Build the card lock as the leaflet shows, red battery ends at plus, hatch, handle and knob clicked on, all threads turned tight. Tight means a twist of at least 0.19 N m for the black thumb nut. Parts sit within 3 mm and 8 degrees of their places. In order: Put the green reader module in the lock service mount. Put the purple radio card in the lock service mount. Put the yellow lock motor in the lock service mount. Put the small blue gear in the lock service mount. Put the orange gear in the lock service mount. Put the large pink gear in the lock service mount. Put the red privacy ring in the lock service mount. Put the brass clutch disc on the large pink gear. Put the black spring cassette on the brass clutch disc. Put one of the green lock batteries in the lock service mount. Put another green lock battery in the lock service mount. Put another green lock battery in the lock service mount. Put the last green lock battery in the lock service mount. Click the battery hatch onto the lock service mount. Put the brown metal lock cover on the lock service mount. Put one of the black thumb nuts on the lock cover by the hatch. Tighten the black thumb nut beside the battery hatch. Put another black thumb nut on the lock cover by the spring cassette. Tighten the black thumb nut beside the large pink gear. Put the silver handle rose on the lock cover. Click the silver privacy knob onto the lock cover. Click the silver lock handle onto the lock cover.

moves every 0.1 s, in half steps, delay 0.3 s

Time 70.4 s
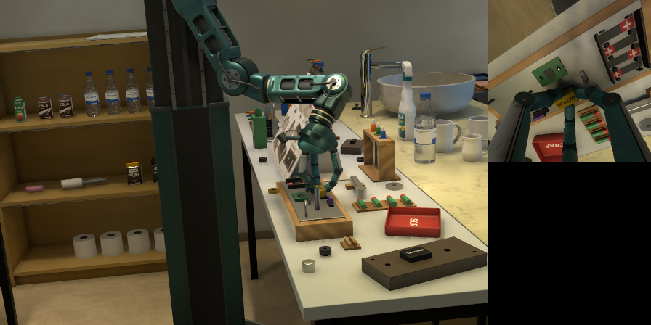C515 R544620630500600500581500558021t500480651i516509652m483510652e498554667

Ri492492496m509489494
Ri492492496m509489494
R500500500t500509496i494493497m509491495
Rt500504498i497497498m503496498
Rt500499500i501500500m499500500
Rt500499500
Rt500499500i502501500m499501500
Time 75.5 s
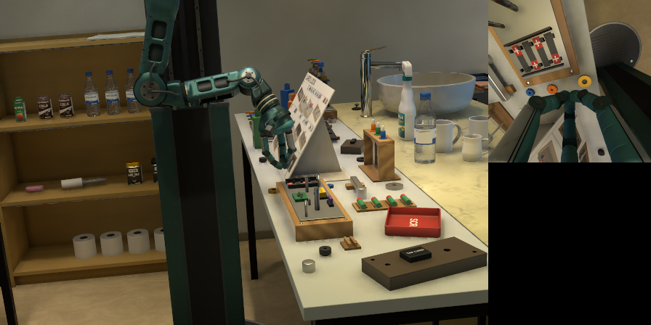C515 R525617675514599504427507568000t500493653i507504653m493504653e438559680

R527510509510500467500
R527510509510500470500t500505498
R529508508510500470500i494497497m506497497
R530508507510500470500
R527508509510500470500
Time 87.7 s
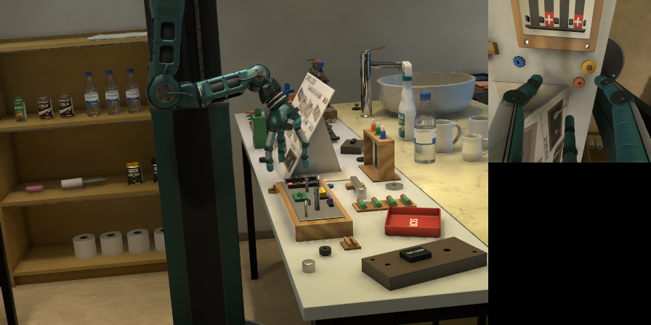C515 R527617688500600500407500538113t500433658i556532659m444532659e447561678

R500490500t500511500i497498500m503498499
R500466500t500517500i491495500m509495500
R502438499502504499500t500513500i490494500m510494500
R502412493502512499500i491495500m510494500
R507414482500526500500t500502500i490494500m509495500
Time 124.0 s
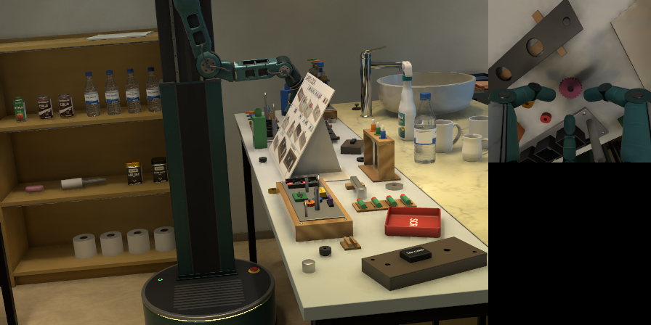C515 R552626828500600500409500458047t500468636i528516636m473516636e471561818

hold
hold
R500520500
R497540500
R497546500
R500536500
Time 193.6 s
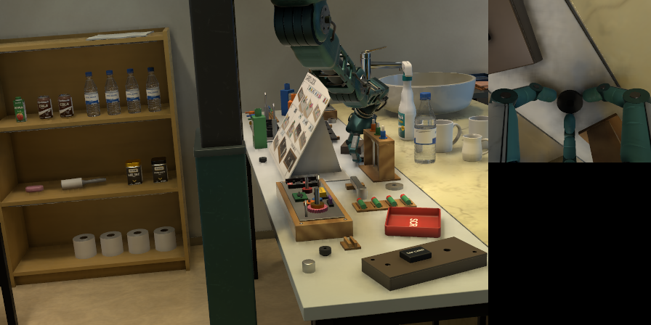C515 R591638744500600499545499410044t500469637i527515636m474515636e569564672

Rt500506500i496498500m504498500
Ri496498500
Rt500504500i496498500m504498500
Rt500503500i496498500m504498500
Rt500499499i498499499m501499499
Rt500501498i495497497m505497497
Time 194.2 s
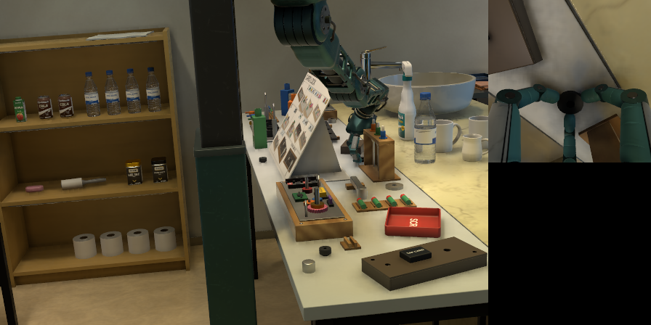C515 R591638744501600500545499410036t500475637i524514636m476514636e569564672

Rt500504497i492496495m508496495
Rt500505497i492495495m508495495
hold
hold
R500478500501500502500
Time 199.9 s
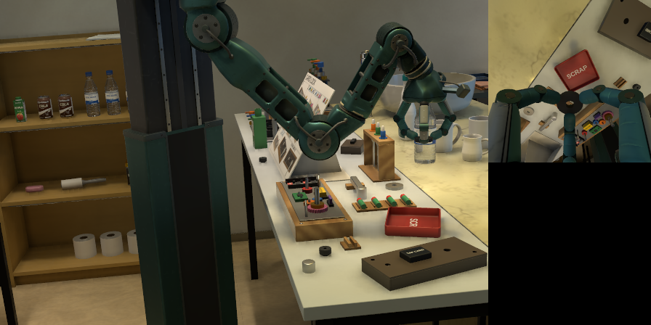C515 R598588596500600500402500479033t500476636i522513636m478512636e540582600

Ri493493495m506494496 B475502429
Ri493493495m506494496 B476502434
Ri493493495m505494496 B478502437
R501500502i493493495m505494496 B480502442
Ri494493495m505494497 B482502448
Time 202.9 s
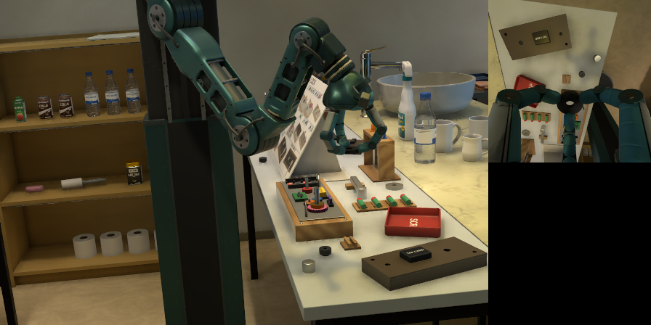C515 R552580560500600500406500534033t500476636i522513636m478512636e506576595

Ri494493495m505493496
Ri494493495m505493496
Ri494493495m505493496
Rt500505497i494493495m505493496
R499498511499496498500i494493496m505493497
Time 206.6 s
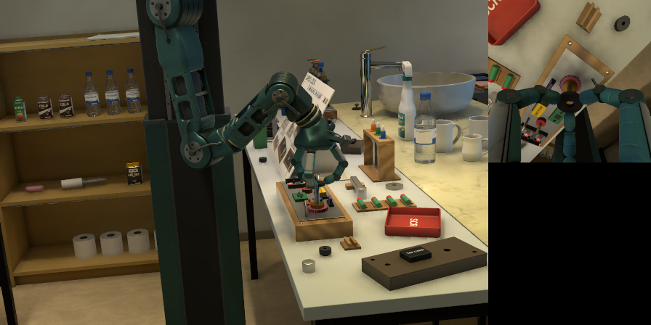C515 R540612605499600502401499483033t500476636i522512635m478513636e475590628

R500510500i496493496m504493496
R500510500i496493496m504493496
R500512500i496493496m505493496
R500512500t500504497i497494497m504494497
R500512500t500503498i497495498m503495498
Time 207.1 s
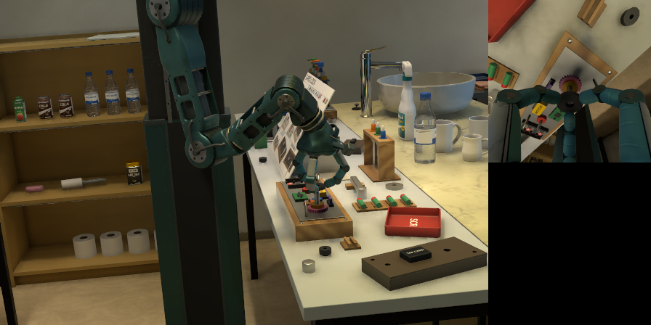C515 R540614604495599510401497483033t500476636i522512635m478513636e477590626

R500510500i498495498m503495498
R500510500i498495498m503495497
R500510500i498495498m503495497
R500512500i498495498m503495497
R500512500i498495498m503495498
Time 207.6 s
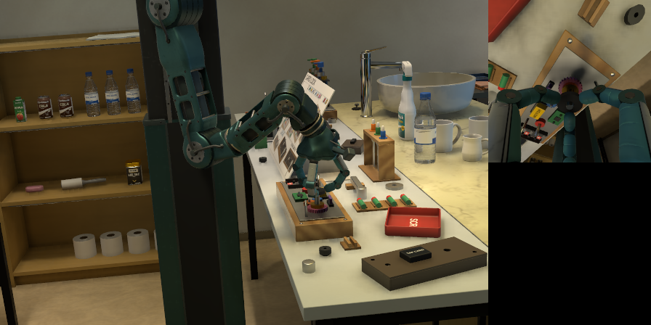C515 R540616604495599510401497483033t500476636i522512635m478513636e476590627

R500512500i498495498m503495498
R500510500i498495498m503495498
R500510500i498495498m503495497
R500510500i498495498m503495497
R500510500i498495498m503495497
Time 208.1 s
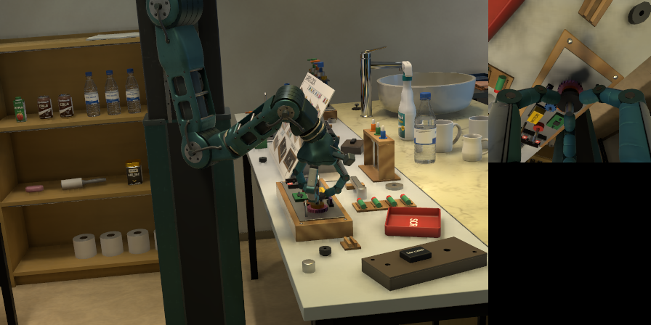C515 R540619604495599510401497483033t500476636i522512635m478513636e475590628

R500512500i498495499m503495498
Ri498495499m503495498
R499504498i498495498m503495498
Ri498495498m503495498
Ri498495498m503495498
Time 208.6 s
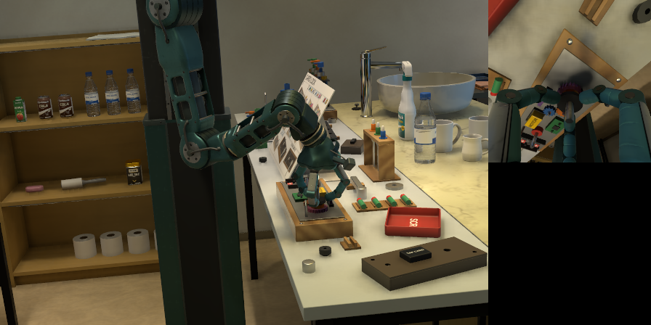C515 R540622605495599510401497483033t500476636i522512635m478513636e474591628

Ri498495498m503495498
Rt500502499i499498499m502497499
Rt500501500i499500500m501500500
Rt500499500i501501500m499501500
Rt500498500i502501500m498501500
Rt500497500i503501500m497501500
Rt500497500i503502500m497502500
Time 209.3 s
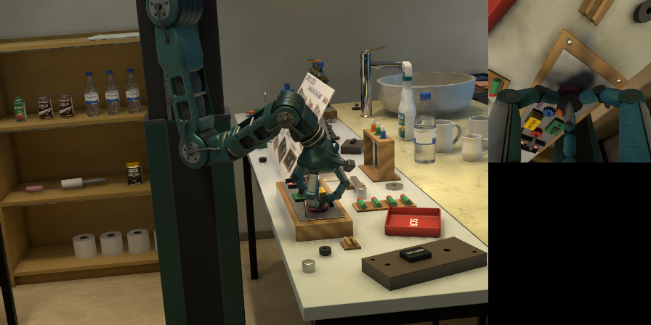C515 R540623604495599510401497483033t500476636i522513636m478513636e474591628

Rt500496500
hold
Ri501501501m499501501
Rt500499501
hold
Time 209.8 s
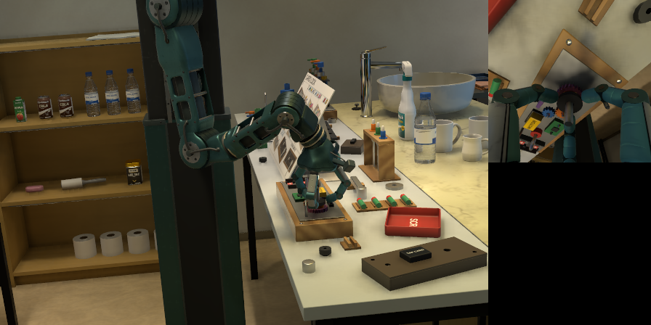C515 R540623604495599510401497483041t500472636i525514636m475515636e474591628

hold
R501476502495500496500t500506500i495497500m504497500
R509454506491496494500
R540456520487476493500m504497500
R574472537488456494500t500501499i498499498m503498498
R595484551494442495500t500499500i499500500m501499500
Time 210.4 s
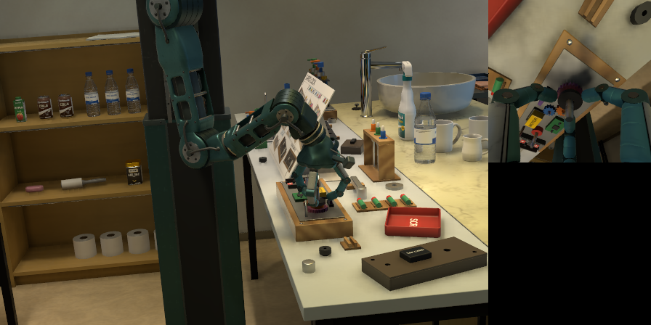C515 R540620604497600508401498483038t500473637i524514637m476514637e474591628

R599492557498436497500t500500499i497498499m502499499
R588504566499432498500t500503499i494497498m505497498
R573514575502432499500t500501500i501500500m500500501
R555524579502436499500t500500501
R544530574502444499500
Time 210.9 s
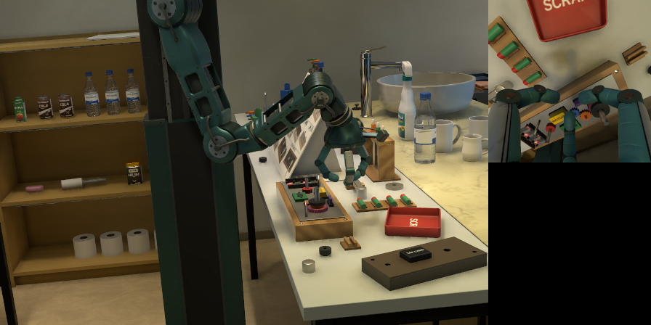C515 R560614615500600500418499443031t500475636i520511636m479512636e488587625

R530534553502462499500
R517534529502478499500
R506528511502490499500
R501520502
hold
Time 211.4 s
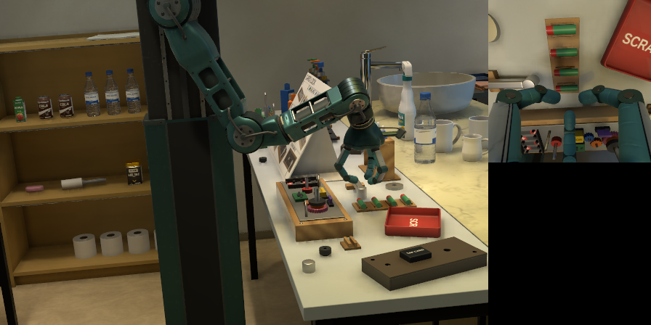C515 R572621632500600500452500412031t500476636i521512636m479512637e502582627

hold
R500500500
hold
hold
hold
R498520501
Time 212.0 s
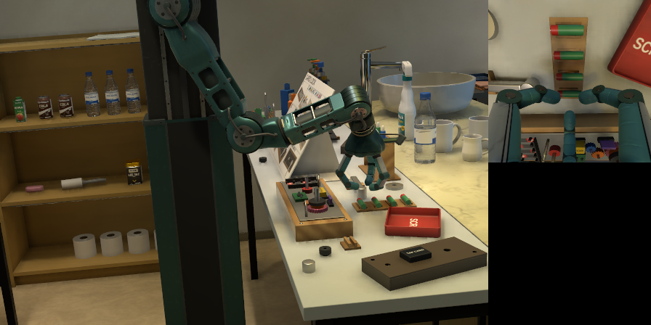C515 R573625633500600500455500411031t500476636i521512636m479512637e502582628

R497540502498502501500
R497546502
R498538501
R498526501
R498518501
hold
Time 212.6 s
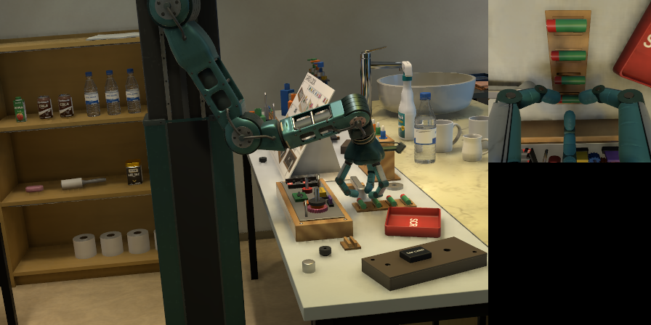C515 R572631633499600500454499411031t500476636i521512636m479512637e500583628

hold
hold
Rt500505500i496498501m505497500
hold
Rt500505500i496498500
Rt500504500i495497500m501500500
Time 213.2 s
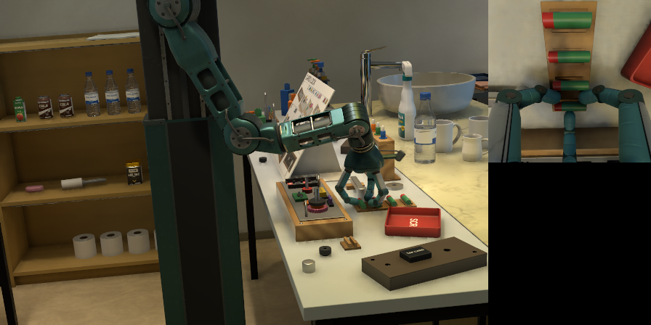C515 R572635633500600500454499411031t500476636i521512636m479512637e500583628

Rt500503500i495497500
Rt500503500m500500499
Rt500504500i495497500
Rt500504500i495497500
Rt500504500i495497500
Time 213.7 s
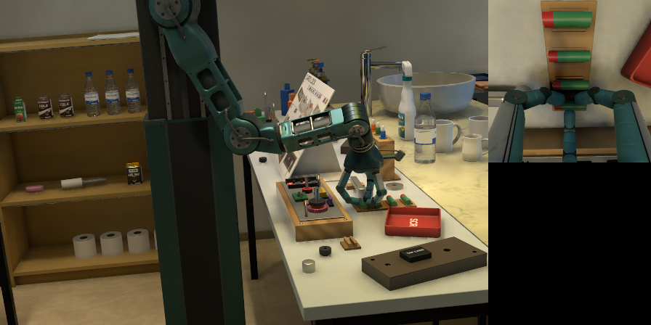C515 R572635633500600500454499411019t500483637i515509637m483510637e499583628

Rt500504500i495497499
Rt500504500i497498499
Rt500505500i499500499
Rt500505500m501500500
Rt500501499i498499499m501499499
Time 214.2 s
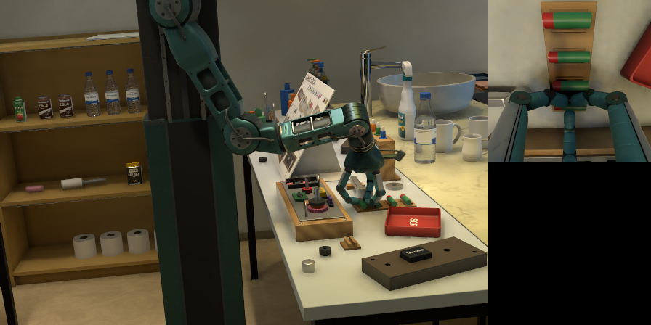C515 R572635633500600500454499411012t500488637i509505638m482511637e500583628

Rt500502497i496497497m504498498
Rt500502496i494497496m506497496
Rt500503497
Rt500504497i494496495m507496496
Ri493496495m508495496
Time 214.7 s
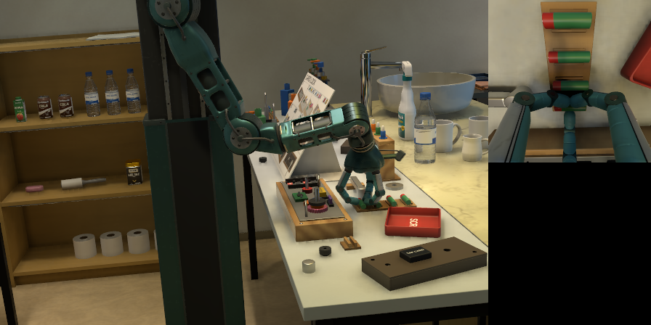C515 R572635633500600500454499411009t500492637i508505637m481511637e500583628

Rt500505496m509495495
hold
R500488500
R500466500502500499500
R492442503
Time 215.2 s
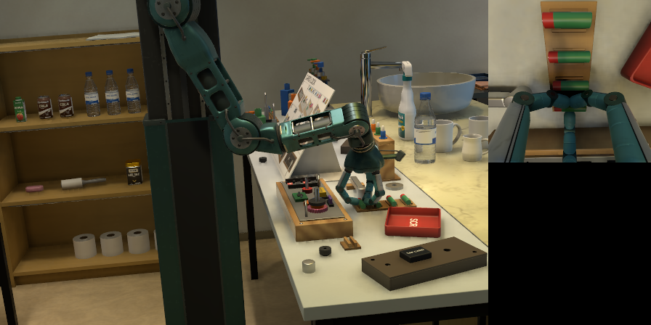C515 R572635633500600500454499411009t500492636i507504637m481511637e499583628

R476424511
R453422524500502500500
R431428535
R417440543
R408452548
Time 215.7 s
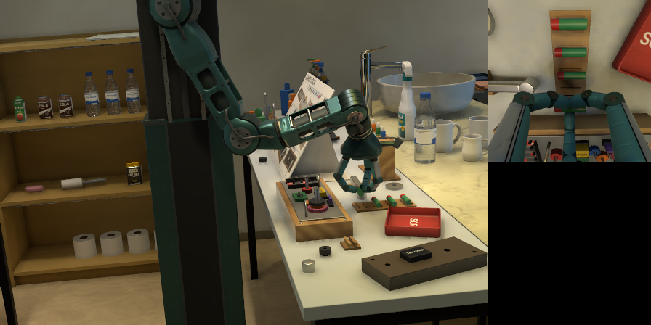C515 R570625634501600500454501411008t500492635i507504636m481511637e499584629

R404474549
R402498550500498503500
R405518547500496503500
R413530544501494502500
R431536535
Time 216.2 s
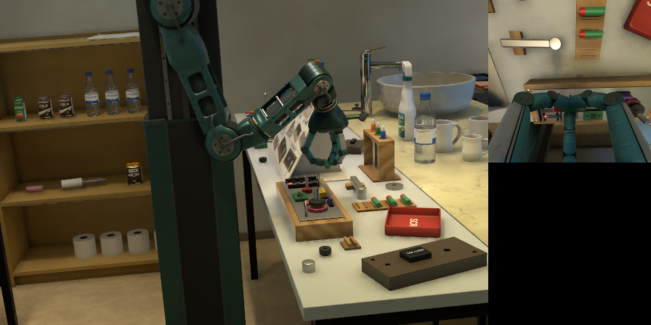C515 R550611645501600500453501412008t500492635i507504636m481511637e486589633

R457538523
R482532509500498500500
R495524504
R501514502
hold
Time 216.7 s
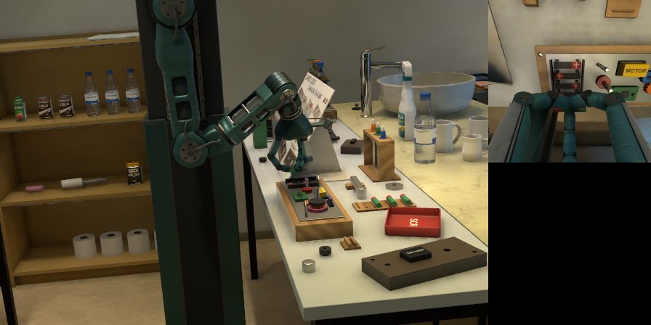C515 R531618655501600500456500410008t500492635i507504636m481511637e465591634

hold
hold
hold
R500500500
hold
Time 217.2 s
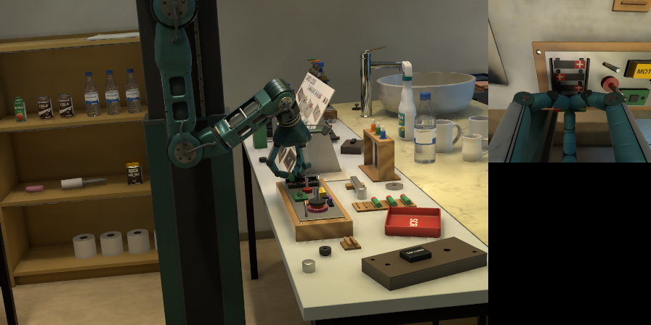C515 R530621655501600500457500410008t500492635i507504636m481511637e463591634

hold
R500502500498498501500
R501506502493494500500
R501510502491494502500
R501510502
R500510500
R500508500
R500508500
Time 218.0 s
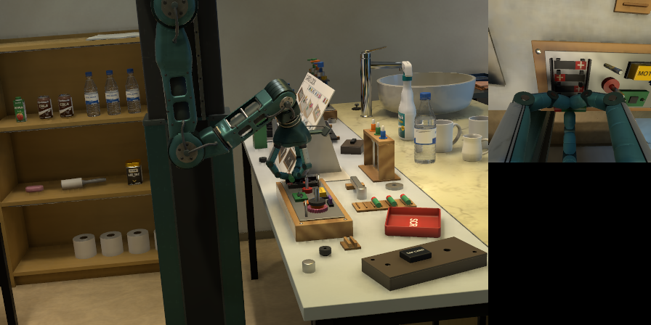C515 R530622655500600496459497409008t500492635i507504636m481511637e464591634

R500504500
hold
hold
Rt500502498i495497495m508495495
Rt500495500i503502498m504498497
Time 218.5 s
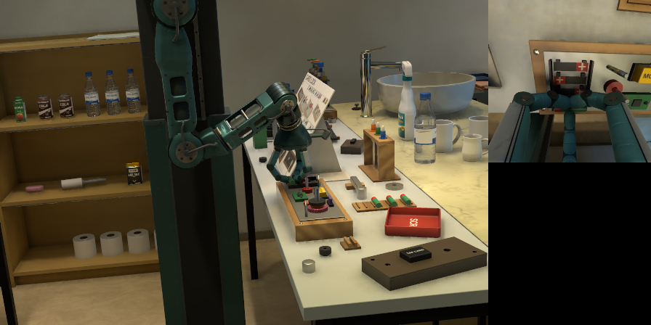C515 R530624656500600496460496409008t500493635i507504636m481511637e463591634

Rt500487501i511506500m500500499
Rt500484503i514508501m498501500
Rt500489501i512507501
Ri506504501
hold
hold
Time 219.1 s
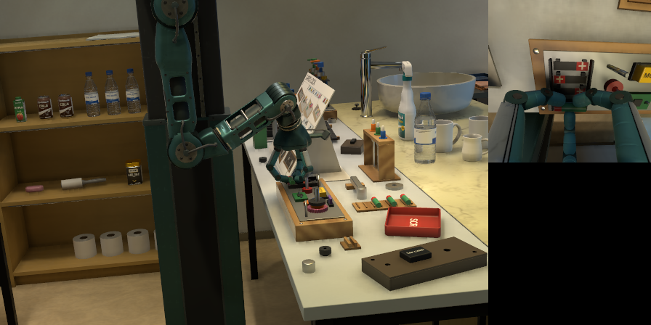C515 R530624656500600496460496409022t500481637i515509636m481511636e463591634

hold
hold
R496488501504500499500t500506500i496497500m504497500
R492478499509500498500
R488480497i495497500m505497500
R486492498t500503500i495497500m505497500
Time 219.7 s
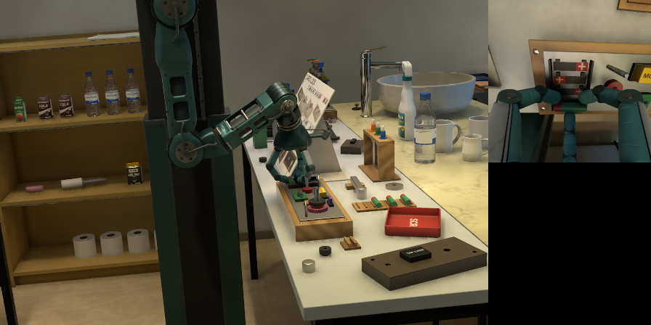C515 R530624656500600496460496409031t500476636i521512637m479512637e463591634

Rt500503500i495497500m505497500
R497502500t500503500i495497500m505497500
R500508500t500504500i495497500m505497500
R500514500t500504500i495497500m505497500
R500516500t500504500i495497500m505497500
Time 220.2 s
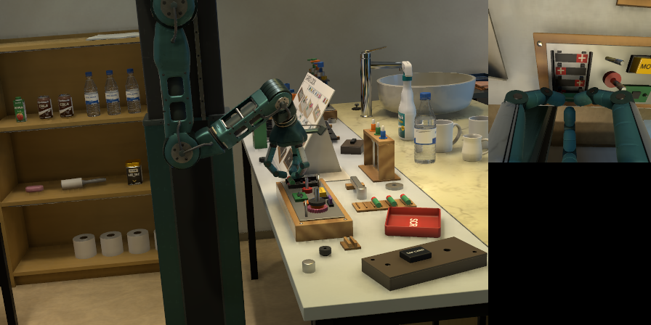C515 R528621655500600500460500409014t500484636i513508637m487508637e461591634

R500518500t500504500i496498500m505497499
R500520500t500503501i496498501m501500500
R500520500t500503501m500500499
Rt500503501
Rt500503501
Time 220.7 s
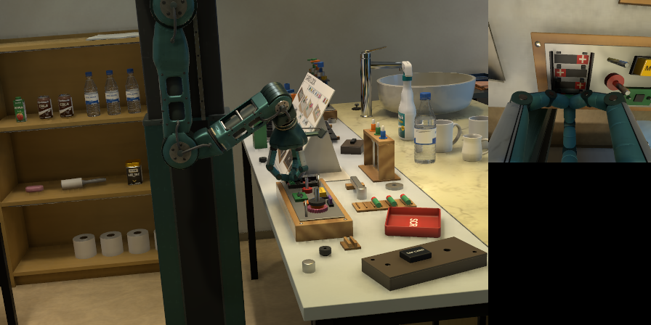C515 R528623655501600500460500409001t500491635i506504635m492505637e460591634

Rt500503501
R499514498t500499501i500500501m502499499
R499510498t500501500i498499499m504498497
R500486500t500502499i496498498m505497496
R502456499500500503500t500502499i497498498
R510438497t500498499i501501499m500500498
R521440491501502502500t500490501i509505501m492504500
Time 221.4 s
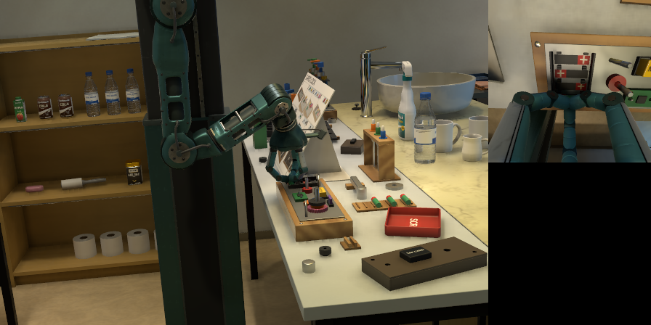C515 R528624656501600500460500409000t500492635i505503635m491505637e459591634

R551462478501504502500t500485502i515508501m488507501
R583486467500506500500t500487501m488507501
R601500461498506501500
R605506460500506500500
R604510458
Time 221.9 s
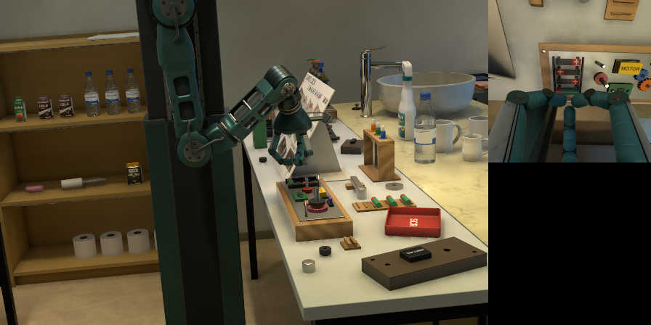C515 R533612654500600500459500409015t500483637i513507636m486508636e471591635

R601514458499502498500
R600518459
R601524461
R595528463
R583528467500498497500
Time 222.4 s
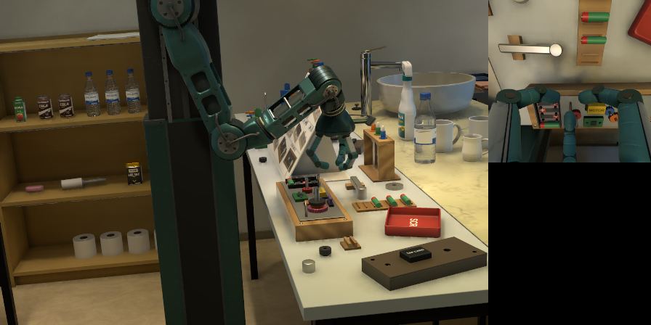C515 R559614643499600500455500411032t500475637i521512636m479512636e493586632

R556530477
R530532487
R512528496
R503518500
R498510501
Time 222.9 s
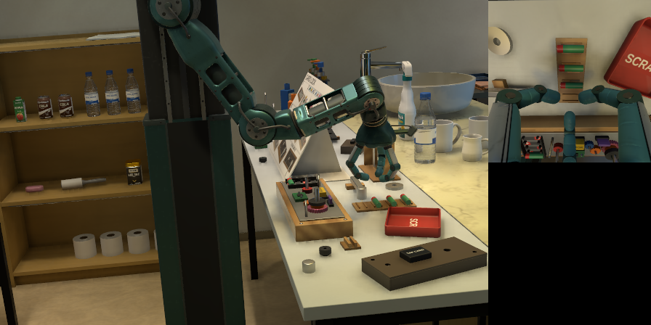C515 R581621634499600500456500410032t500475637i521512636m479512636e509578627

hold
hold
hold
hold
R498518501
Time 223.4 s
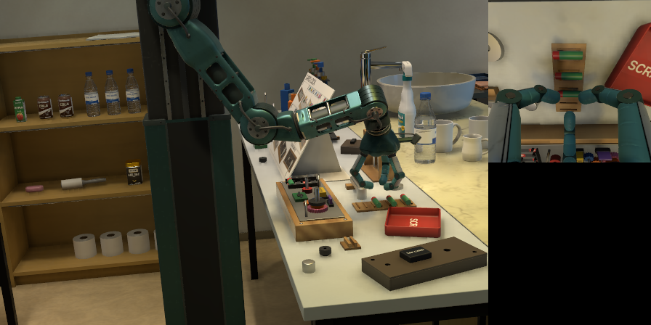C515 R582625633500600500456500410032t500475637i521512636m479512636e510578627

R498538501
R497544502
R498536501
R500526500
R500516500
R500506500
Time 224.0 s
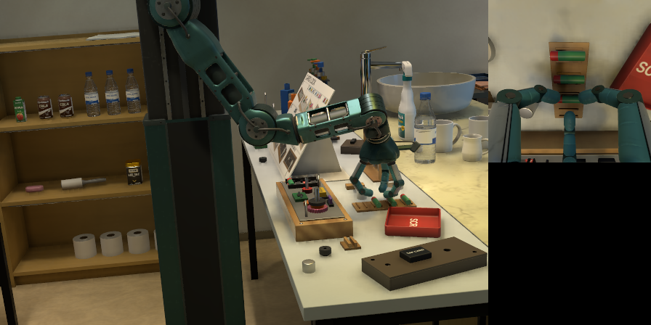C515 R582631633500600500456500410032t500475637i521512636m479512636e509578627

hold
Rt500504500i498499500m502499500
R500500500t500506500i496498500m504498500
Ri496498500
Rt500504500i496498500m504498500
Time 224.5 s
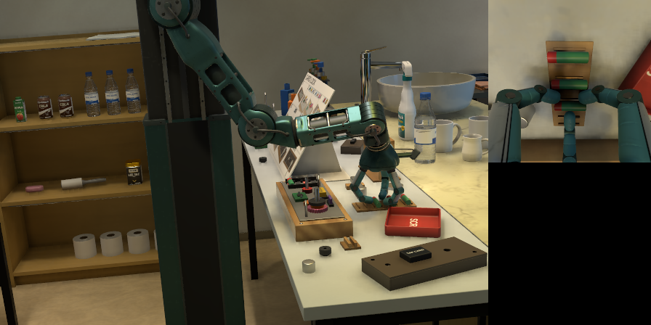C515 R582635633500600500456500410032t500475637i521512636m479512636e509579627

Rt500503500i496498500m504498500
Rt500503500i496498500m504498500
Rt500504500i496497500m499500500
Rt500504500i496497500
Rt500504500i500500499
